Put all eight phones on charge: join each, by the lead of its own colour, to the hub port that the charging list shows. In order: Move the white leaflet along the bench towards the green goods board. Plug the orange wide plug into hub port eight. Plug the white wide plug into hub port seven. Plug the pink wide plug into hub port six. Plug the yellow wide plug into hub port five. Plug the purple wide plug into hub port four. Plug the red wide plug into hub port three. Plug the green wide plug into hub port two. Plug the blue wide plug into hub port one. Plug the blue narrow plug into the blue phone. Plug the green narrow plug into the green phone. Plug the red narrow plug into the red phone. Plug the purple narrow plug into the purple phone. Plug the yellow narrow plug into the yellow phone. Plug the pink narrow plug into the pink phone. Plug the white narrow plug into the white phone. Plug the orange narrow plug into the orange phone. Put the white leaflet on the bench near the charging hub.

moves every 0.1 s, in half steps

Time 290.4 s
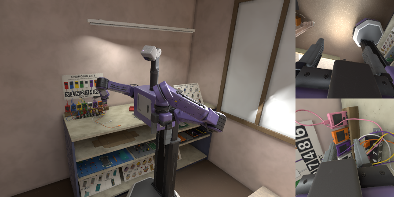C518 R389659692473562574529578445042e419581581 L520609428500600500449500586094e590595449

R508518441465564554500
R512518443467564550500
R521516454479562541500
R531516469493558530500e510492490
R538514484512552519500e499528466
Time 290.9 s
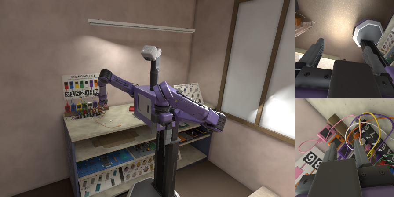C518 R392662681484568572471566431042e424569583 L520608428500600500449500586094e590595449

R540510493525548513500e493552455
R535508496531546514500e493564450
R530508493532542519500e495562456
R525510483527542525500e499546468
R522508476524542532500e500528480
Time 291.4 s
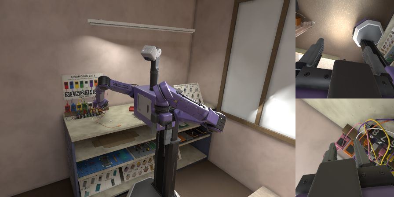C518 R400665679503551586442571460042e423581574 L520609428500600500449500586094e590595449

R520510467519544538500e502512489
R521510461515546544500e502500496
R522514456511550547500e500488507
R525514451507552550500e503478510
R528516444505556549500e502472519
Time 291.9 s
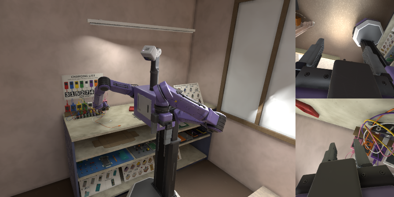C518 R404667670519545587413549493042e423581573 L520609428500600500449500586094e590595449

R533516440503558550500e503466523
R536518432503562550500e501456534
R537518427500566550500e501450544
R540518420498570547500e499444561
R538518418496570541500e501446567
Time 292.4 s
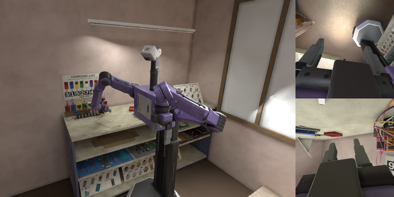C518 R412671655538555574408513537042e424571580 L520609428500600500449500586094e590595449

R533522427494560532500e497458565
R525526443495546524500e493476558
R516534465495530514500
R510542483
R504542495
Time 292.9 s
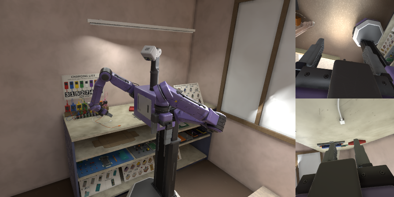C518 R417677644550564558424500565042e422567591 L520609428500600500449500586094e590595449

R500536500
R500524500498500501500
hold
hold
hold
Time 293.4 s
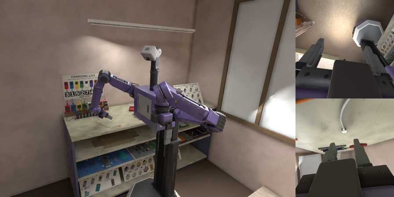C518 R417682644550564558424500565042e420571591 L520609428500600500449500586094e590595449

hold
R503512508500500500479
R505526514
R506538515
R504542512
R503534508
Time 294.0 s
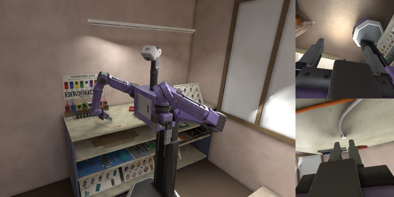C518 R418687646550564558424500566021e417575592 L520608428500600500449500586094e590595449

R501524504
hold
hold
hold
R502504499500500500479
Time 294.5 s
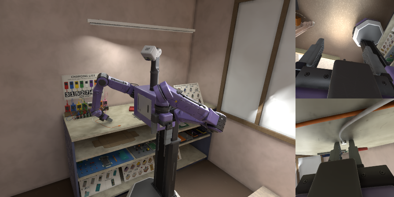C518 R418690646550564558424500565021e416578593 L520609428500600500449500586094e590595449

hold
hold
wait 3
R501490502
R501472502
R501444502
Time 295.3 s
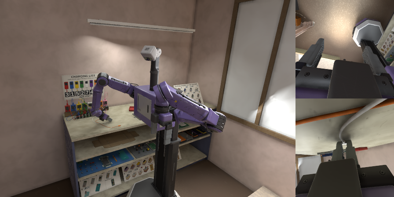C518 R418689646550564558424500565011e417576593 L520609428500600500449500586094e590595449

R500420500
R500406500
R497402502499496498500
R486412511495486494500
R474424519492472489500
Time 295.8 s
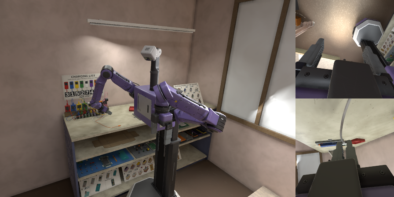C518 R418670647548565558422501563011e426561593 L520609428500600500449500586094e590595449

R459440531490456483500e532464499
R446452538487442480500
R438462544486434475500
R432464546487428472500
R432464549490428470500
